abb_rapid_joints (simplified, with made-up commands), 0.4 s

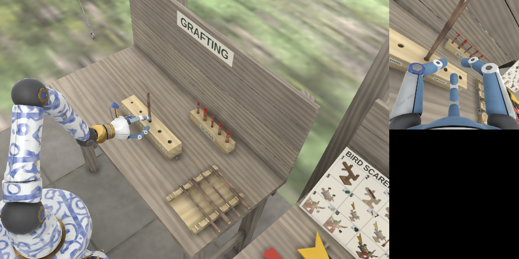R joints -56 46 -18 123 44 -56 82, 582 231 913, 96 -1 -28, 4 -99 16, 32, tips 0 -24 147, 21 12 147, -21 12 147. Torso joints 520. Base. Camera 149 -638 2067, 39 49 -78, 82 -58 4
MoveAbsJ [-55.5,46.5,-17.9,123.5,44.0,-56.3,81.8], v10, fine, tool0;
g_MoveTo 31.6;
Set_thumb [0.0,-23.9,146.6];
Set_index [20.8,11.7,146.7];
Set_middle [-20.6,11.7,146.5];
Set_torso [520.1];
Set_base [0.0,0.0,0.0];

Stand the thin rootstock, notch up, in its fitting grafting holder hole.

MoveAbsJ [-48.4,39.6,-21.4,130.1,22.7,-46.7,77.5], v150, fine, tool0;
g_MoveTo 32.4;
Set_index [20.6,12.2,146.0];
Set_middle [-21.0,11.8,146.7];
